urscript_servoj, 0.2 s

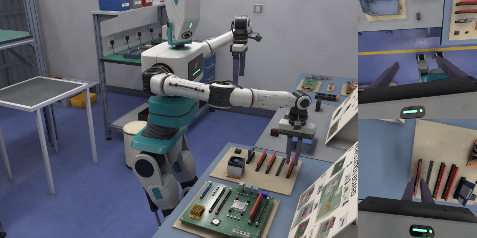R joints 91 19 -101 53 -82 82 129, 608 -177 38, 0 0 -100, -100 9 0, 20. L joints 114 45 -77 123 -58 105 -96, 308 163 258, 0 0 -100, 0 -100 0, 128. Torso joints 364. Base. Camera 643 -1477 756, -34 85 -40, 93 36 -2
servoj([1.5947, 0.3333, -1.7677, 0.9272, -1.4369, 1.4366, 2.2437]) # right
rq_move(216) # right
servoj([1.9901, 0.7875, -1.3417, 2.1451, -1.0196, 1.8273, -1.6755]) # left
rq_move(0) # left
set_torso([0.364])
set_base([0.000, 0.000, 0.0000])

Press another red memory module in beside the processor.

servoj([1.5763, 0.3310, -1.7720, 0.9233, -1.4445, 1.4174, 2.2427]) # right
set_base([0.000, 0.000, 0.0002])
